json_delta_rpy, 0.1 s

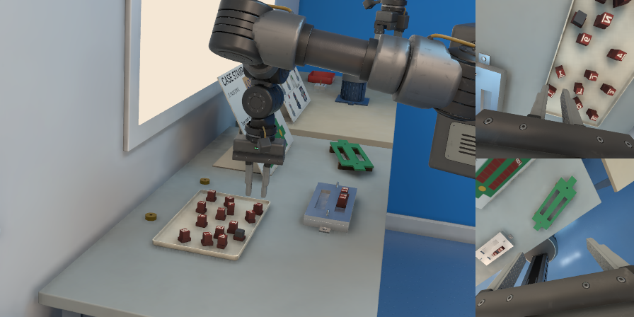R 465 -342 332, 0 0 -100, 0 -100 0, 110. L 487 217 69, -1 -1 -100, 89 46 -1, 23. Camera -222 1287 561, 55 -77 -31, -80 -60 7

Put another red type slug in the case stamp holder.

{"right": {"position": {"x": 0.1, "y": 0.1, "z": 0.0}}, "left": {"position": {"x": 11.2, "y": 16.3, "z": -3.0}, "rotation": {"roll": 0.0, "pitch": 0.0, "yaw": 0.5}}}
